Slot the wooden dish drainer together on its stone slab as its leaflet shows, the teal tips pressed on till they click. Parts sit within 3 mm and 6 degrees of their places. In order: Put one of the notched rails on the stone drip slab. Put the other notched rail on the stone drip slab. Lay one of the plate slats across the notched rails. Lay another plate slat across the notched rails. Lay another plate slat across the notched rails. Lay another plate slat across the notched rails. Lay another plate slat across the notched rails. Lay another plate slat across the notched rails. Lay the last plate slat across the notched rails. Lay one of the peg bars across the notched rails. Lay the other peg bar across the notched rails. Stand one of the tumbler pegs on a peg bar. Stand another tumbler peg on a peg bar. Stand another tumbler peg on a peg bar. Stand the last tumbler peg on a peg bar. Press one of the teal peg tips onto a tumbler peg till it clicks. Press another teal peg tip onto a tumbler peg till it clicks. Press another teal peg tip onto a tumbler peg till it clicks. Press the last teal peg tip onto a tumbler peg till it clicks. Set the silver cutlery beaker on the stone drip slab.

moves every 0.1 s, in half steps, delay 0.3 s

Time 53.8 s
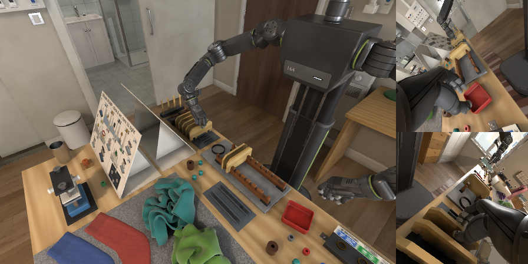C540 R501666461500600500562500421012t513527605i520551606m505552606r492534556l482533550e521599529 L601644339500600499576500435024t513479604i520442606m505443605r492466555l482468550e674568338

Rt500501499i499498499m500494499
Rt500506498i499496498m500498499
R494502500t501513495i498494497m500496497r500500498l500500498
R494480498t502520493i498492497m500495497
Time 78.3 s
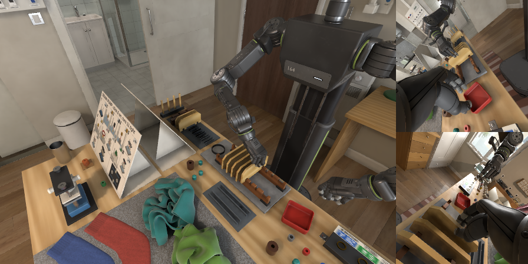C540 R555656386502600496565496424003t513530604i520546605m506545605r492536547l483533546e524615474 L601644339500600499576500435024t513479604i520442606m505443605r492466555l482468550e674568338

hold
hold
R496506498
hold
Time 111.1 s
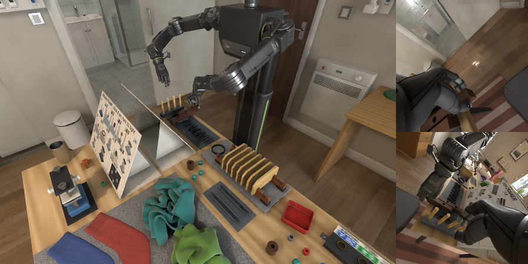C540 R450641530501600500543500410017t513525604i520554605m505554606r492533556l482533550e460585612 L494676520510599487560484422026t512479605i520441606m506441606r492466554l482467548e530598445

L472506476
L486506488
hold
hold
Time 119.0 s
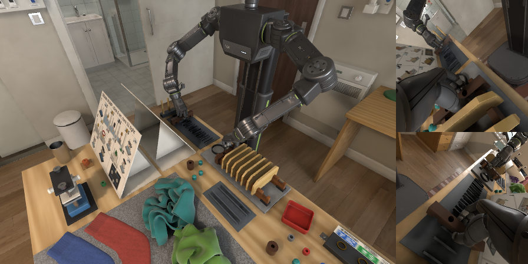C540 R474676496490599513560517422024t513521604i520557605m505557605r492533556l482533550e460613575 L536670420504600491562491422015t512474604i520447606m504447606r491464547l483467547e598580412

R494508500t501507498i500498499m500496498r500500499 L498484494t500501500i500498500m500498500
Rt501514496i499495498m500494497r500500498l501500498 L498466494t500502500i500497500m500497500
Rt502518494i499492498m500492497r500500497 L498450496t500503500i500497500m500497500
R496502498 L498442496e562458508
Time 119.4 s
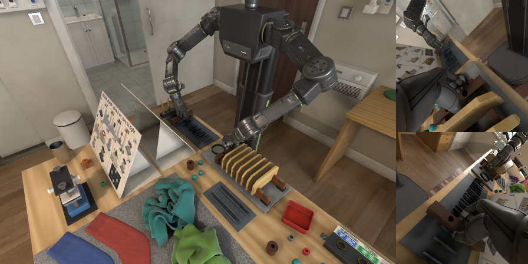C540 R473676496490599513560517422019t513523605i520555605m505554605r492533556l482533550e460613575 L536670420504600491562491422019t512477605i520445606m505445606r491464547l482467547e598579412

R496484498m499492497r500500498l501500498 L498434492502494500500r500500503l500500501e564456510
R498460496t501515495i499492498m499491497r500500498 L496432490504488500500m500500499r500502505l501501502
R506430484r500500498l500500498 L496446488506476502500i499501500r500501503
R518412468r500500498l500500498 L496464486506468502500r500502504l500500501
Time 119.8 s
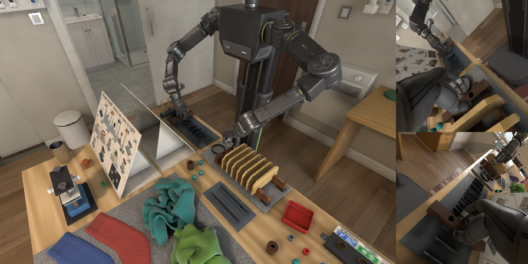C540 R473676496490599513560517422016t513526604i520554605m506554605r492533553l482533548e460612575 L536661420503600491562490422025t512479605i521442606m505442606r491464547l482467547e602575412

R534410446 L498480484506462504500t501500500m501500500r500501504l500500501
R545420432r500500498l500500498 L498488482508458504500
R544438434 L498492482508456506500
R536454446 L498494482508456506500
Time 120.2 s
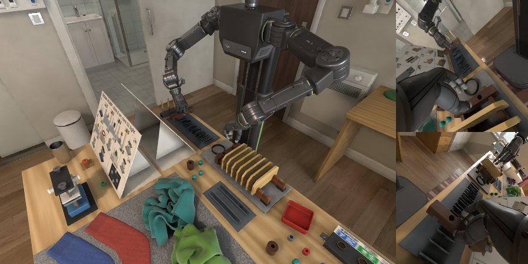C540 R476664494489599513560517422015t513526604i520554605m505554605r492533551l482533545e458609573 L536651419503600494572493431025t512479605i520442606m505442605r491466552l482467549e608571413

R520472466r500501499l500501499 L498494484506464504500
L498496488506472504500
L498498492504482502500
hold
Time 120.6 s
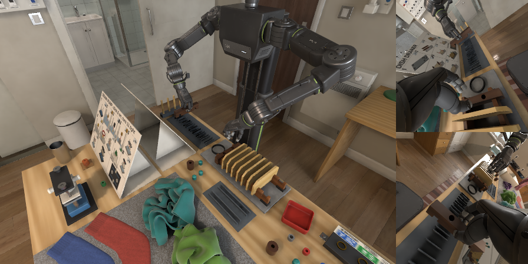C540 R483653484489598514560517422015t513526604i520554605m505554605r492533549l482533544e458608564 L536649416501600499587499451025t513479605i520443606m506442605r491466555l482468550e613571414

Rr500501499l500501499
hold
hold
R496488498e484478514
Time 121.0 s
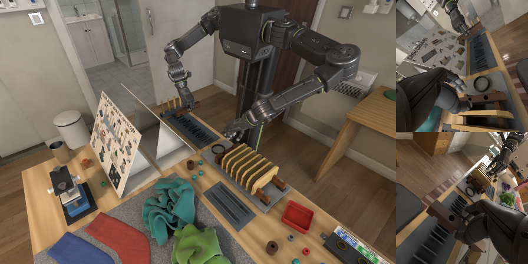C540 R484652483490599514560517422015t513526604i520554605m505554605r492534548l482534543e458608563 L536648416500600501592501460025t513479605i520443606m506442605r491466555l482468550e614571415

R496472498r499501499e476462512
R496462498e474458510
R496464498e476460510
R496476498e482470512
hold
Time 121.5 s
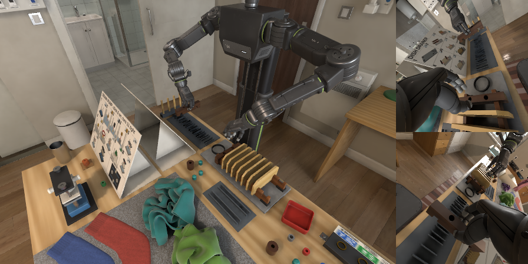C540 R484649483489599513560517422015t513526604i520554605m505554605r492535547l482535542e455604563 L536648415500600501592501460025t513479605i520443606m506442605r491466555l482468550e614571415

hold
hold
hold
B500502500
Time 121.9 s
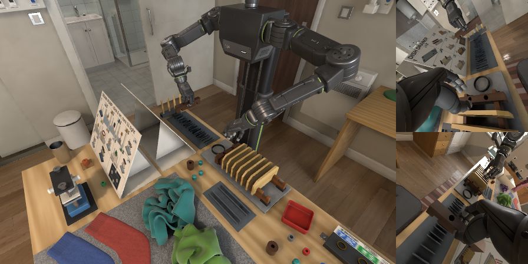C540 R484645483489599513560517422015t513526604i520554605m505554605r491536547l482535542e453601562 L536648415500600501592501460025t513479605i520443606m506442605r491466555l482468550e614571415

B500508500
B500517500
B500526500
B500534500
B500541499
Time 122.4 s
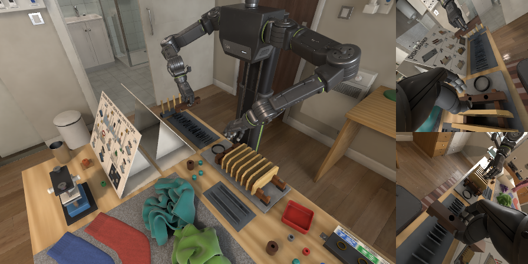C540 R485645482490599513560517422015t513526604i520554605m505554605r491536547l482535542e455601560 L537648414500600500592500460025t513479605i520443606m506442605r491466555l482468550e616571412

B500548499
B500553500
B500558500
B500561499
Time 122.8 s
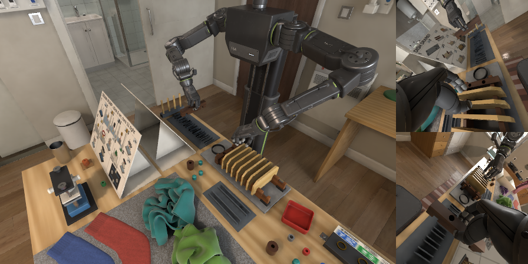C540 R495645469490599513560517422015t513526604i520554605m505554605r491536547l482535542e466601546 L546648402500600501592501460025t513479605i520443606m506442605r491466555l482468550e627571399

B500563499
B501563500
B501563500
B500561499
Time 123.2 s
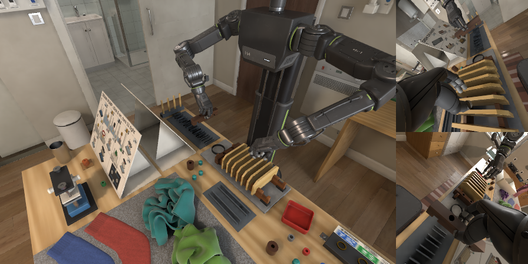C540 R510645449490599513560517422015t513526604i520554605m505554605r491536547l482535542e482601526 L562648382500600501592501460025t513479605i520443606m506442605r491466555l482468550e642571379

Rt500514495r500501500 B500558499
B500553500
B500548500
B500541500
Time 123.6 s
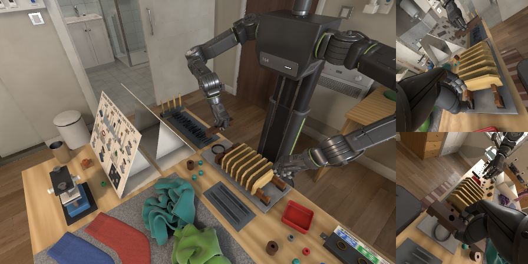C540 R526645428490599514560517422015t513526604i520554605m505554605r491536547l482535542e497601506 L578648361500600501591501460025t513479605i520443606m506442605r491466555l482468550e658571358

B500533500
B500525500
B500517499
B500508499
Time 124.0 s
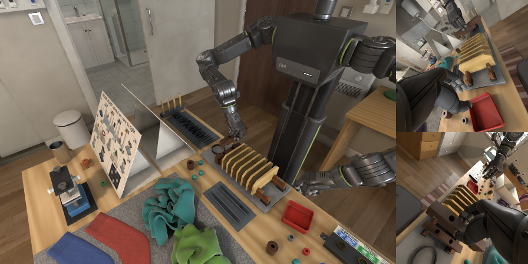C540 R538644413489598514560517422015t512526604i520554605m505554605r491536547l482535542e508601492 L590648345499600501591501460025t513479605i520443606m506442605r491466555l482468550e669571343

hold
hold
hold
hold
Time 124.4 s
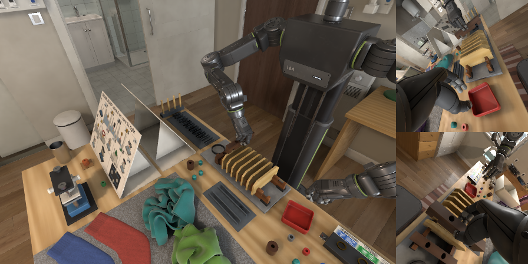C540 R542644408490599514560517422015t512526604i520554605m505554605r491536547l482535542e511601489 L593648341499600501591501459025t513479605i520443606m506442605r491466555l482468550e671571340

hold
hold
hold
hold
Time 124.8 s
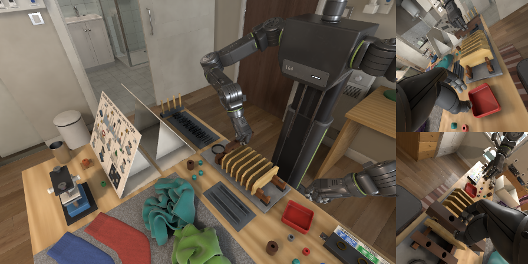C540 R542645408490599514560517422015t512526604i520554605m505554605r491536547l482535542e511601488 L593648341500600501591501459025t513479605i520443606m506442605r491466555l482468550e671571340

R510506476498500498500 L496504498
R530510450
R551514418496498498500
R565516398496498496500
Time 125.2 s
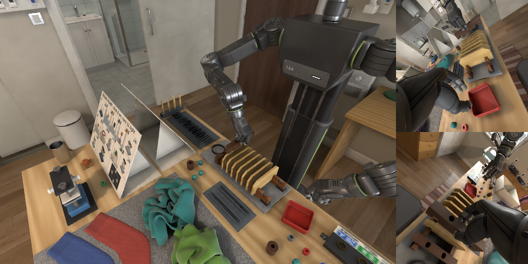C540 R542644408490599514560517421015t512526604i520554605m505554605r491536547l482535542e511601488 L593648341500600501591501459025t513479605i520443606m506442605r491466555l482468550e671571340

R571516387496496496500
R575518385496496496500
R575518383494498498500
R575520385492498498500
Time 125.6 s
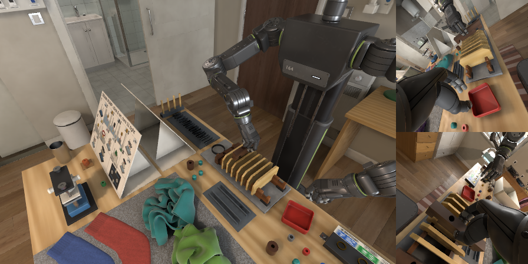C540 R551646395491599512560515422015t512526604i520554605m505554605r491536547l482535542e516604473 L593648341500600501591501459025t513479605i520443606m506442605r491466555l482468550e671571340

R567536396
R553554416494498498500t502514496i499492497
R530568446
R512570470
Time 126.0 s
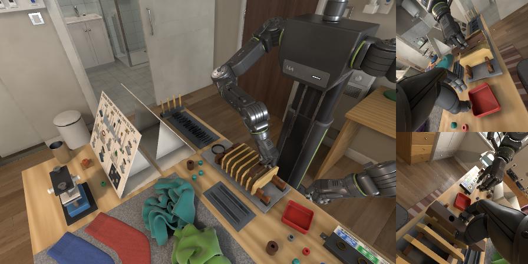C540 R564649376493599509562512422015t512526604i520554605m505554605r491536547l482535542e527606455 L593648341500600501591501459025t513479605i520443606m506442605r491466555l482468550e671571340

R502552488
R496530494
R496514496
hold
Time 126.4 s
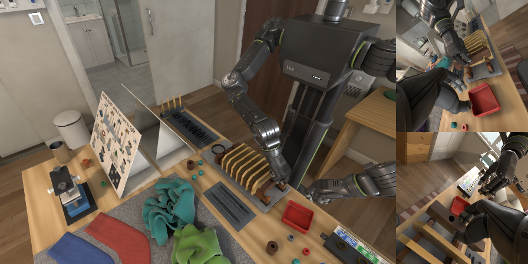C540 R570659368494600508563510423015t512525604i520553605m505553605r491536547l482535542e535609450 L593648341500600501591501459025t513479605i520443606m506442605r491466555l482468550e671571340

hold
hold
Rt502516495l501499503
hold
